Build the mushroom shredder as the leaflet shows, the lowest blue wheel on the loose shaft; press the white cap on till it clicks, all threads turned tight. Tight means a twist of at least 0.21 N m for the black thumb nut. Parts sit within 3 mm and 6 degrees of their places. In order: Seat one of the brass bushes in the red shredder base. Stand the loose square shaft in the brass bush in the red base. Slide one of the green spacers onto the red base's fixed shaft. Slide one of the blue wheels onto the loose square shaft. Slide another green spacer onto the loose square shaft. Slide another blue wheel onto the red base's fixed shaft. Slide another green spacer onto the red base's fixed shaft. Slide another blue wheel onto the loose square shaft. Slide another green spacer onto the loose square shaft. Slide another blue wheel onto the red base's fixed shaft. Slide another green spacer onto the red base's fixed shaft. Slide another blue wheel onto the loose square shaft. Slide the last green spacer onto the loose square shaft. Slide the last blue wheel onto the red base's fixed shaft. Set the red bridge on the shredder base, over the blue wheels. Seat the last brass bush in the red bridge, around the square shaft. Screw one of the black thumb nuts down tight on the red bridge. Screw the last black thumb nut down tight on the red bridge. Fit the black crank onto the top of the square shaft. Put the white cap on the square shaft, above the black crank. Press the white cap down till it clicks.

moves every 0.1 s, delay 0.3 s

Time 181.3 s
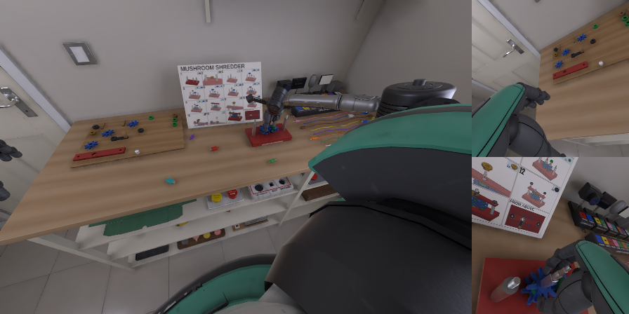C548 R541614404498600503527498596031t514519625i524565625m506564625r490542563l478540556e589540318 L391561293500600501560501420096t515512623i521394624m504394625r487393622l472396602e390563206 E463546

R502503499500492500500
R501503500499495501500
hold
hold
R500501501500500500500
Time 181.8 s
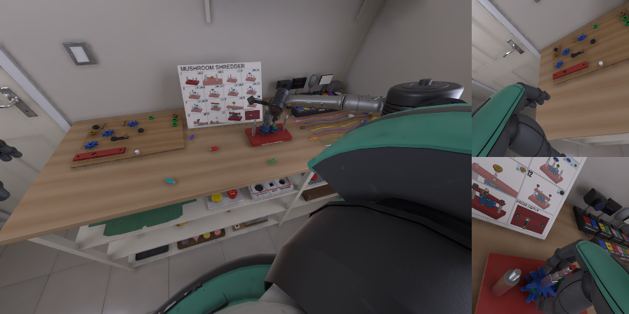C548 R541615404498600503518497598031t515519625i524566625m506565625r490541562l478540556e591539317 L391561293500600501560501420096t515512623i521394624m504394625r487393622l472396602e390563207 E463546

hold
hold
hold
R500500500500500500500
hold
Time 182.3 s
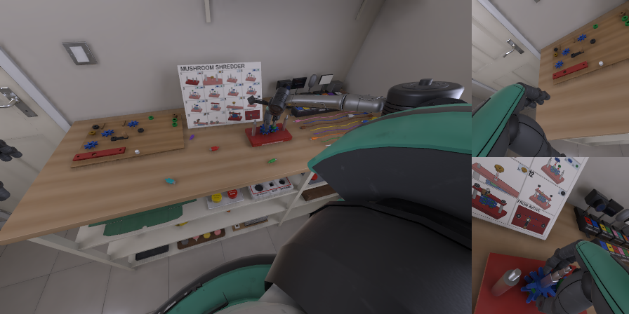C548 R541615404498600503517497598031t515519625i524566625m506565625r490541562l478540556e591539317 L391561293500600501560501420096t515512623i521394624m504394625r487393622l472396602e390563206 E463546

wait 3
Rt500503500i500499500
Rt500499500i500501500
Rm500501500
Rt500498500i500502500m500502500
Rt500498500i500503500m500503500
Rt500496500i500504500m500505500
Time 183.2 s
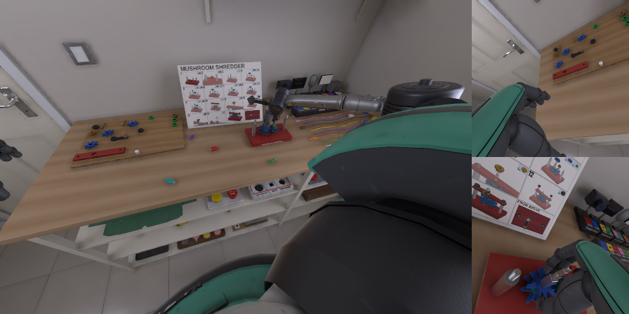C548 R541615404498600503517497598032t514518625i524567626m506565625r490541562l478540556e591539317 L391561293500600501560501420096t515512623i521394624m504394625r487393622l472396602e390563206 E463546

Rt501491499i500512499m500515500r500500502l500500501
Rt501486499i500515500m500521500r500500503l500500502
Rt501488499i499513500m500515500r500500503
Rt500496500m500506500r500499503l500500502
Rt500503500r500499503
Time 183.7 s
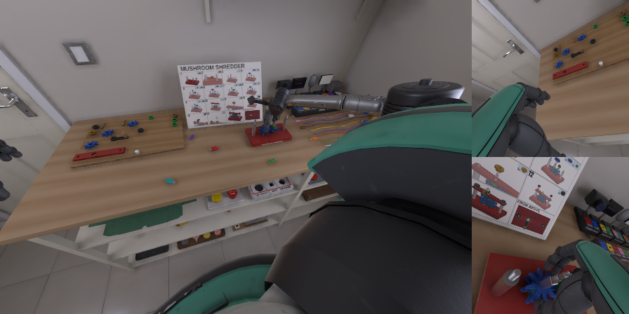C548 R541615404498600503517497598049t515512624i524576625m506576625r490541563l478540556e591539317 L391561293500600501560501420096t515512623i521394624m504394625r487393622l472396602e390563206 E463546

hold
R500495500r499500502l501499501
R501487499499500501500
R501475499498500500500r500500499
R500466499
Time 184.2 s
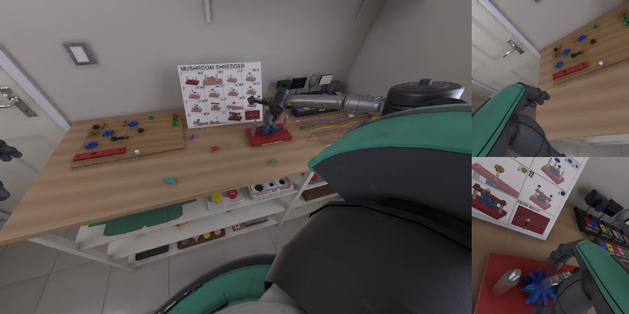C548 R541614404498600503517497598064t515507624i523585625m506586625r490540567l478540559e591539317 L391561293500600501560501420096t515512623i521394624m504394625r487393622l472396602e390563206 E463546

R499461499498500499500
R500460500498500499500
R500464500
R500472500
R500482500
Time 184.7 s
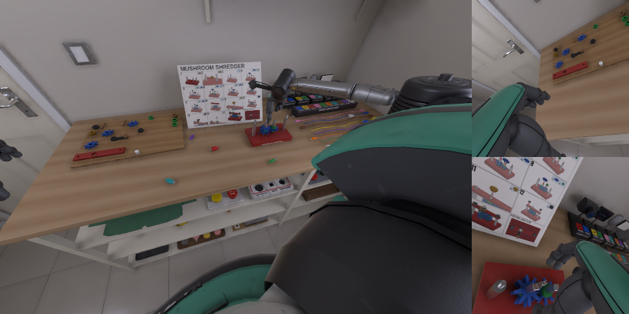C548 R542598404499600501518500598063t515507624i523585625m506586625r490540567l479539559e593536315 L391561293500600501560501420096t515512623i521394624m504394625r487393622l472396602e390563206 E463546

hold
hold
R500500500
hold
B501500501
